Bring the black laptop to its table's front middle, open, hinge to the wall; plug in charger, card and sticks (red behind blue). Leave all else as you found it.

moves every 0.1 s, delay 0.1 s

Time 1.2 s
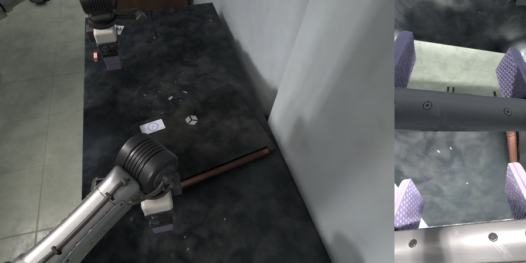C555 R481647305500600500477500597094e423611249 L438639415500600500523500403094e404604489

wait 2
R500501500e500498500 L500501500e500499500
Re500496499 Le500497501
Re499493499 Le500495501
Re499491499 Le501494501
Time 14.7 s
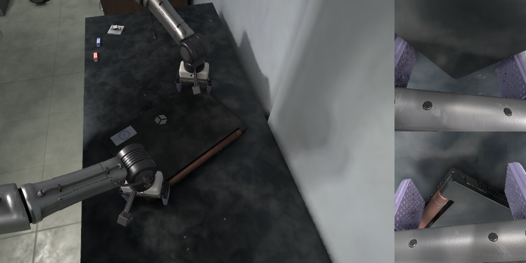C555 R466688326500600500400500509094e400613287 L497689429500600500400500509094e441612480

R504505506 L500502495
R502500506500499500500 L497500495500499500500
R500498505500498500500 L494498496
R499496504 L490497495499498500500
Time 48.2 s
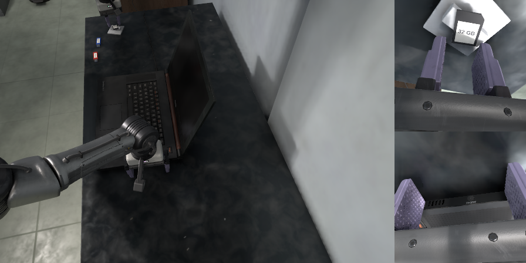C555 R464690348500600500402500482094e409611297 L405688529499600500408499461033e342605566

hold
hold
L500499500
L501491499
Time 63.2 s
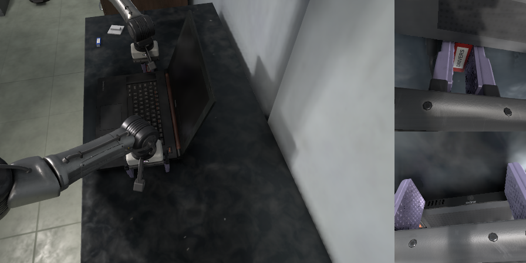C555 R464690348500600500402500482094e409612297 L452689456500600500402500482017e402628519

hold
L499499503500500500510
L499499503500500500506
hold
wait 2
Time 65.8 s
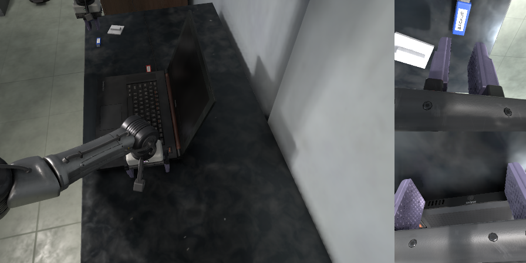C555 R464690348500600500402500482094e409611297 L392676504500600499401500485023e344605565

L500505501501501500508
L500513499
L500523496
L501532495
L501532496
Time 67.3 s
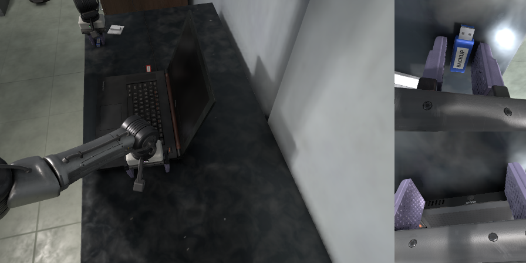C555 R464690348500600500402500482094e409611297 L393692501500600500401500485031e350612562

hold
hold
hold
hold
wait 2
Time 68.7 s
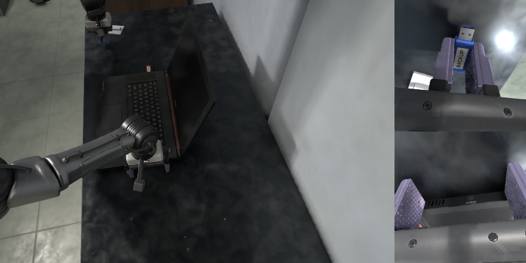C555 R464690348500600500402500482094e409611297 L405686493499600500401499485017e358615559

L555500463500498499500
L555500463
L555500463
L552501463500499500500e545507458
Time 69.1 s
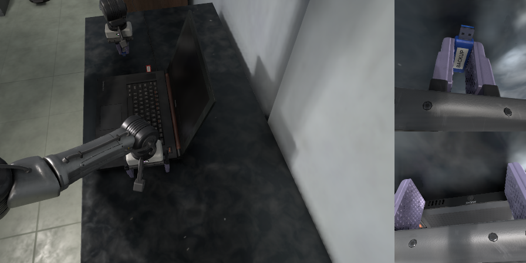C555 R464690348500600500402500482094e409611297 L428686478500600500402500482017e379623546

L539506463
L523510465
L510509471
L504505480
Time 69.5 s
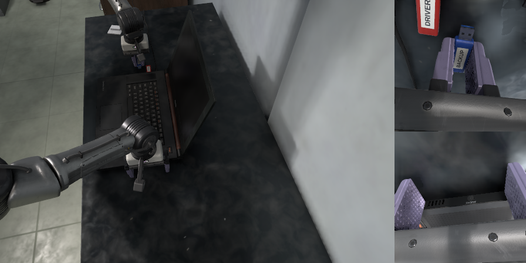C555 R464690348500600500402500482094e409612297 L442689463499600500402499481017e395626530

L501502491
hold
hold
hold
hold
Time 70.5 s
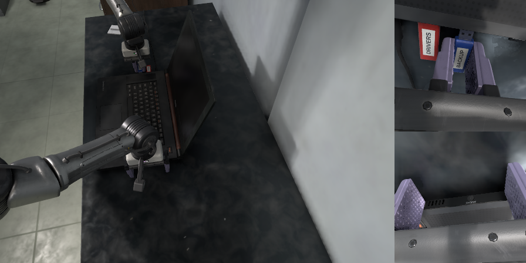C555 R464690348500600500402500482094e409611297 L444689457500600500402500481017e398628524

L501500491
L501500490499500499500
hold
hold
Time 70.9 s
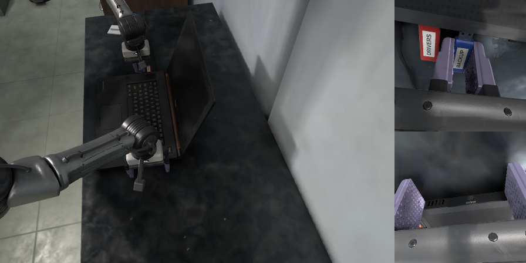C555 R464690348500600500402500482094e409611297 L444689457499600502402500481017e399628522

L500500497
L499500502
L499501503
L499501503
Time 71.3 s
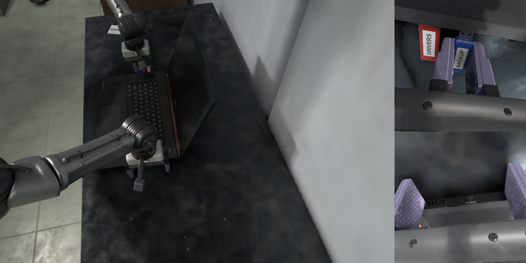C555 R464690348500600500402500482094e409611297 L444689457500600501402500482017e399628523

L499501500
L500500496
L501500493
L501499491
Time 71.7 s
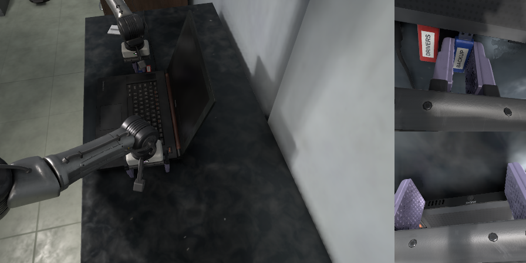C555 R464690348500600500402500482094e409611297 L444690457500600501402501481017e398629523

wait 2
L500500496
hold
L500500495
R499500504 L501500492
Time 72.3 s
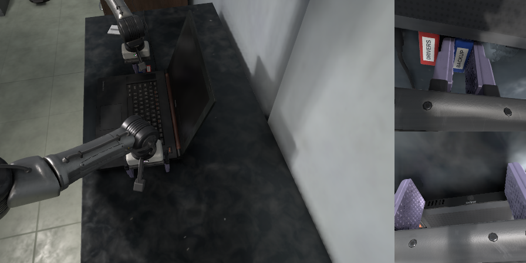C555 R464690348500600500402500482094e409611297 L444690456500600501402500481017e399629522

R499500505 L502500488
R499501507 L502500486
R498501509 L502500484
hold
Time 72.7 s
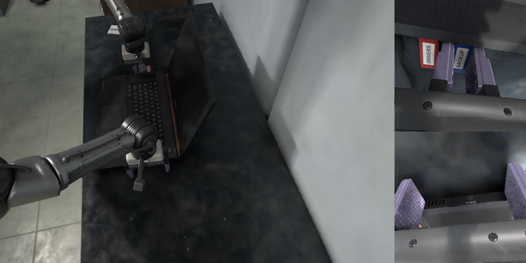C555 R464690348500600499402500482094e409611297 L444689454500600502402500481017e400629520

hold
R499501507 L501500493
R499501504 L500500498
R499501503 L499500501
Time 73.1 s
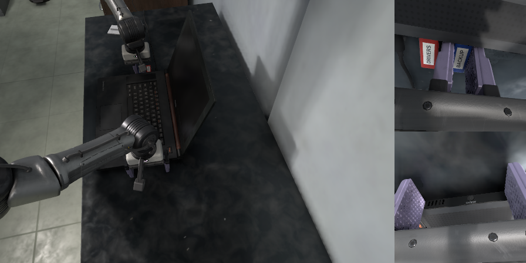C555 R464690348500600499402500482094e409611297 L444689454500600502402500481017e400629520

L499499503
L499499503
hold
L499499503
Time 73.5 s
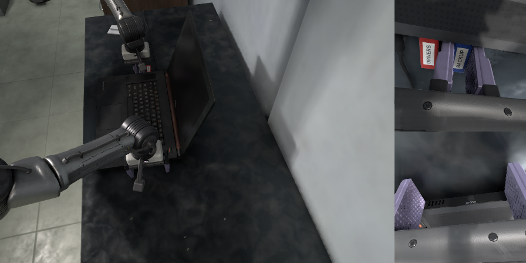C555 R464690348500600500402500482094e409612297 L444690454501600500402501481017e399629521

hold
L499499503500500500510
L499499503500500500506
hold
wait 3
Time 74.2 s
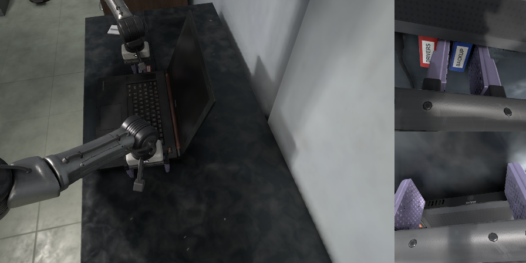C555 R464690348500600500402500482094e409612297 L444689455500600500402500481027e399629522

R500499501 L500499502
R501493494 L499492503
R503483485 L499483505
R504468476 L498474511e499484513
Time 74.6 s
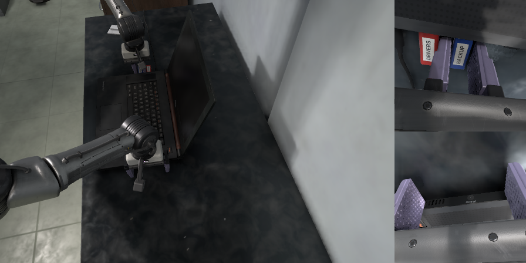C555 R464689348500600500402500482094e408611297 L444688455500600500402500481023e399629522

R505456474 L497468518
R504459480 L496466525
R502470487 L495468527
R501484493 L496474522
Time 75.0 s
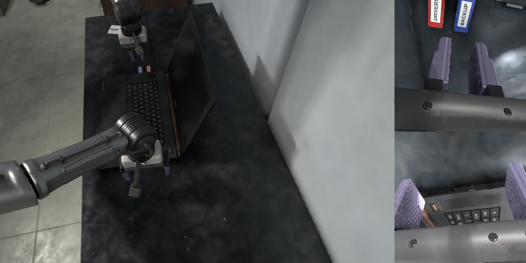C555 R466674338500600500402500483094e404604290 L443676462501600500402501481023e397622530

L497482514
L499492507
hold
L500500500
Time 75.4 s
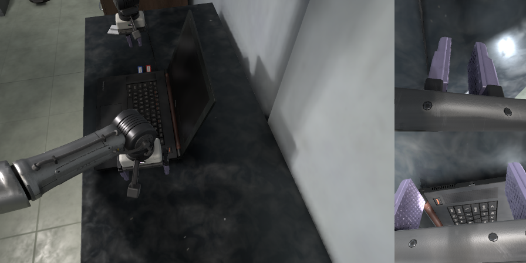C555 R466670336500600500402500483094e403602289 L441668468501600500402501481023e394617535

L500500500
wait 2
L501500500
R500500499 L501500499
hold
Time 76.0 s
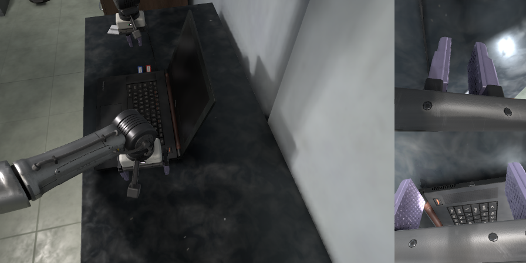C555 R466670336500600500402500483094e403602289 L441668469500600500402500481023e394617535

hold
hold
hold
hold
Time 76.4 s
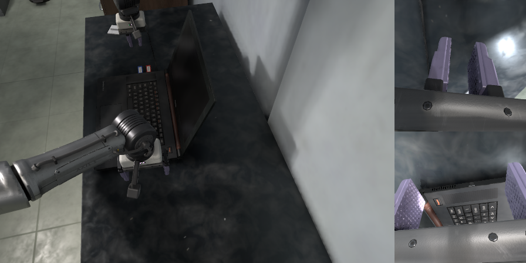C555 R466670336500600500402500483094e403602289 L442668468500600500402501481023e394617535

hold
hold
hold
hold
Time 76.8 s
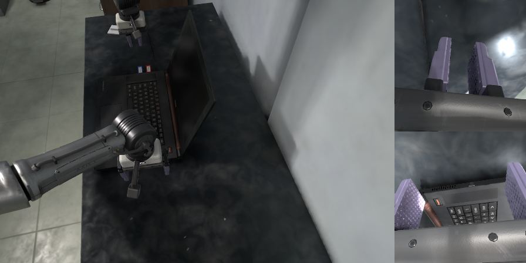C555 R466670336500600500402500483094e403602289 L442668468501600500402501481023e394617535

done
